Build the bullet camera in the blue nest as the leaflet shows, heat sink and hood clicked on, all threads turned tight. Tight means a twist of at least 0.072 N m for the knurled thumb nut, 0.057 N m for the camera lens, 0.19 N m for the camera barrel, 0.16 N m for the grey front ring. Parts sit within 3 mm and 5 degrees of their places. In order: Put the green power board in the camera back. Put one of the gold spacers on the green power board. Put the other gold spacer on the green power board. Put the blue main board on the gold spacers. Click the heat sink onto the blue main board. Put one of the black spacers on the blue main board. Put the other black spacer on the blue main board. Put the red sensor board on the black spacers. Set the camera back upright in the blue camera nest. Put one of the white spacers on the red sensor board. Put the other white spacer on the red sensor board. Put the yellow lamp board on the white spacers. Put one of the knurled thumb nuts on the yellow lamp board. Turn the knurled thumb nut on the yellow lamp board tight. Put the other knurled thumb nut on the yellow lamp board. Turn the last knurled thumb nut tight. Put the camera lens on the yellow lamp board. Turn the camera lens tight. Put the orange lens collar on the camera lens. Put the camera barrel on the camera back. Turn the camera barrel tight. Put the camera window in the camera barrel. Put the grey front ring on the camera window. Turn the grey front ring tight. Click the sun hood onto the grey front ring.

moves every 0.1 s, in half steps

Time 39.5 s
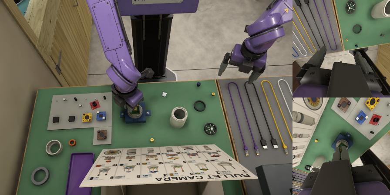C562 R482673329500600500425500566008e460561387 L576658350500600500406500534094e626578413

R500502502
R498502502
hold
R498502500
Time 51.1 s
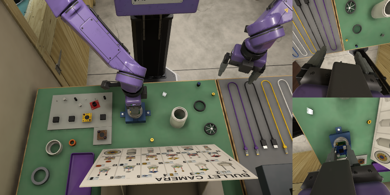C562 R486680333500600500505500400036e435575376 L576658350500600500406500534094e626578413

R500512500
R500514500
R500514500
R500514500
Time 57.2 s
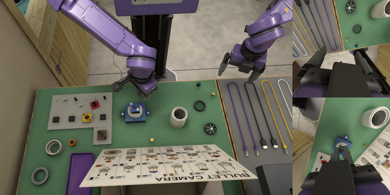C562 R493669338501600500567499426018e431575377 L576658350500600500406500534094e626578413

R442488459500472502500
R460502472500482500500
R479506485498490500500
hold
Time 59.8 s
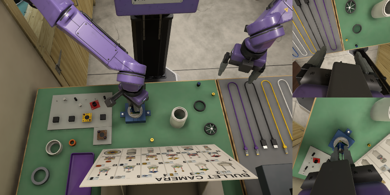C562 R486680333499600499574500433018e428582374 L576658351500600500406500534094e626578413

R500496502
hold
hold
hold
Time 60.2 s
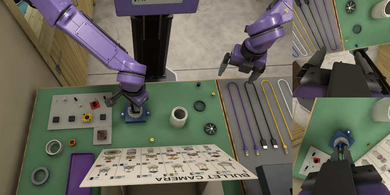C562 R486680334499600500574500433018e428581374 L576658350500600500406500534094e626578413

hold
hold
R500502500
R500504500500500500510
R500504500500500500508
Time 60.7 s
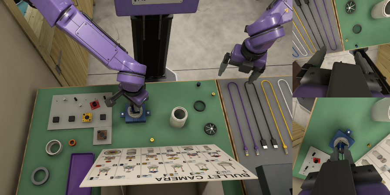C562 R486680334499600500574500433020e428582374 L576658350500600500406500534094e626578413

hold
hold
R498496500500500500497e492504500
R496476500500504500500
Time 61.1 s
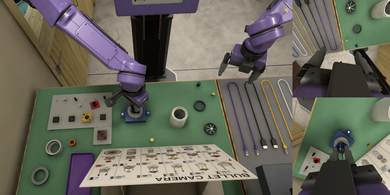C562 R486680334499600500575500433023e428582374 L576658350500600500406500534094e626578413

R492452502500508500500
R484438509500522500500
R475438515500536500500
R463460522500554500500
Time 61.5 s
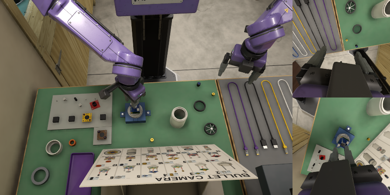C562 R484671335499600500565500424023e425577378 L576658350500600500406500534094e626578413

R451488529500570500500
R436522535500590500500e474472531
R422548542502608500500
R412562549502622500500
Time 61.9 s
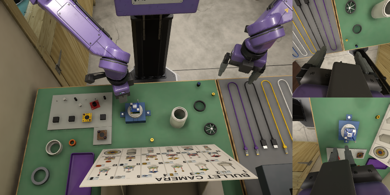C562 R475673340500600500528500404023e421572383 L576658350500600500406500534094e626578413

R409568551500628500500
R411566551500626500500
R416562546500616500500e507478516
R432550538500596500500e509484510
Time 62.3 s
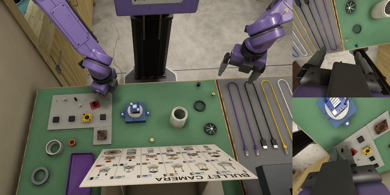C562 R459685349500600500454500411023e420567387 L576658350500600500406500534094e626578413

R447538529500572500500
R469522518500544502500
hold
hold
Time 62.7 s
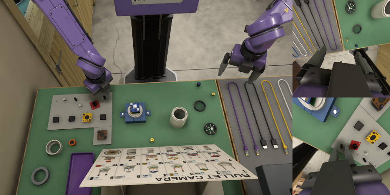C562 R454689351500600500433500426023e422565388 L576658350500600500406500534094e626578413

hold
hold
hold
R498516500
R498530498
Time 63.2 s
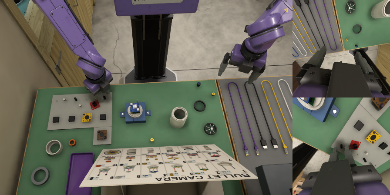C562 R454689351500600500433500426023e422566387 L576658350500600500406500534094e626578413

R498534498
R500526498500500498500
hold
hold
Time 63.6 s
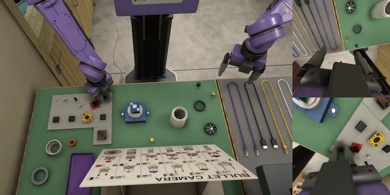C562 R454694351500600500433500426023e424568385 L576658350500600500406500534094e626578413

hold
hold
R500500500500500500484
hold
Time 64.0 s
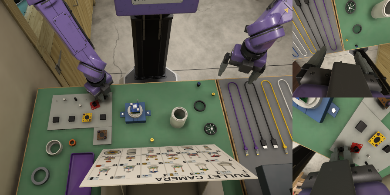C562 R454694351500600500433500426008e424568385 L576658350500600500406500534094e626578413

hold
hold
hold
R500500500500500500497
hold
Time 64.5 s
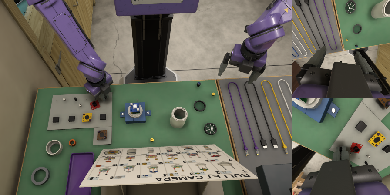C562 R454694351500600500433500426008e424568385 L576658350500600500406500534094e626578413

hold
R500492500
R500480500500502500500
R508462498500510500500
R520448493500524500500
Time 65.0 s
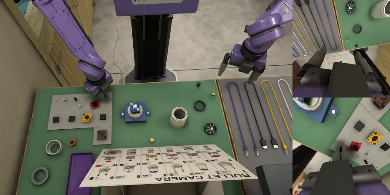C562 R454691351500600500431500428008e423567386 L576658350500600500406500534094e626578413

R545442484500556500500
R571440472500586500500e567464511
R592438463500614500500e594464507
R606436458500630500500e609466508
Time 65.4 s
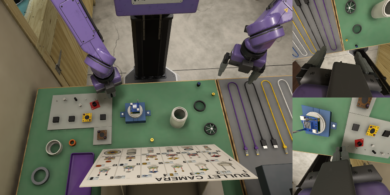C562 R465681347500600500405500468008e432561388 L576658350500600500406500534094e626578413

R612434458500638500500
R612434458500638498500
R604440463500628498500
R590450467500610498500
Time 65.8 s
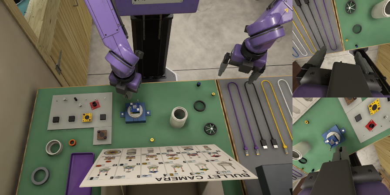C562 R482670340500600500409500541008e451556391 L576658350500600500406500534094e626577413

R567472476500582498500
R543490484500554498500
R522500493
hold
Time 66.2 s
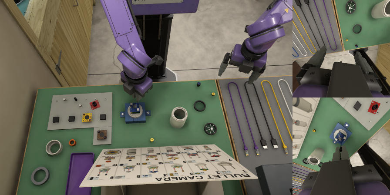C562 R490668337500600500425500566008e461557393 L576658350500600500406500534094e626577413

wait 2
R500500500500500500500
hold
R500502500
R498506500
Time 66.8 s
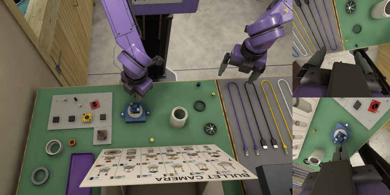C562 R490668337500600500426500567008e461557393 L576658350500600500406500534094e626578413

R498510502
R500510502
R500510500
hold
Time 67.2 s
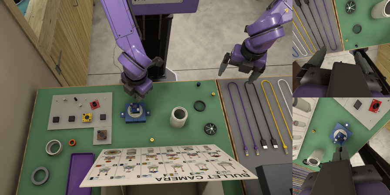C562 R490670338500600500426500567008e462557392 L576658350500600500406500534094e626578413

R500504498
R500502500
R500502502
hold
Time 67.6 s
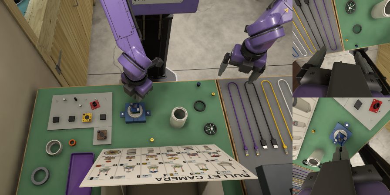C562 R490671338500600500426500567008e462558392 L576658350500600500406500534094e626578413

hold
R498502500
R498504500
R498508498
R500510498
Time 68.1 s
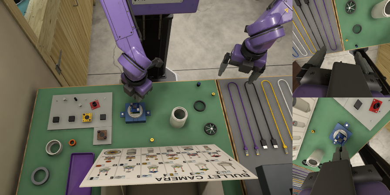C562 R490671338500600500426500567008e462558391 L576658350500600500406500534094e626578413

R502510500
hold
hold
R500502502
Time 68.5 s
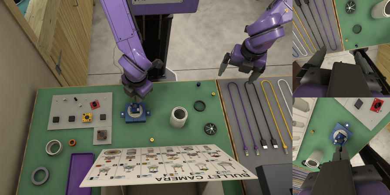C562 R490672338500600500426500567008e462559391 L576658350500600500406500534094e626578413

R498502502
R498502500
hold
R500502498
R500504500
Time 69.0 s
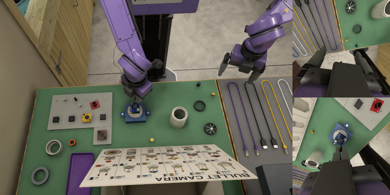C562 R490673338500600500426500567008e462559391 L576658350500600500406500534094e626578413

R500508500
R500512502
R500514502
R500514500
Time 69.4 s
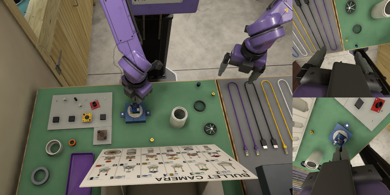C562 R490674338500600500426500567008e463559390 L576658350500600500406500534094e626578413

R500512500
R500512500
R500512500
R500514500
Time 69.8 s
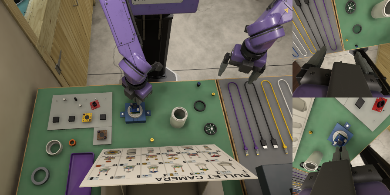C562 R490676338500600500426500567008e463560389 L576658350500600500406500534094e626578413

R500514500
R500514500
R500512500
R500512500
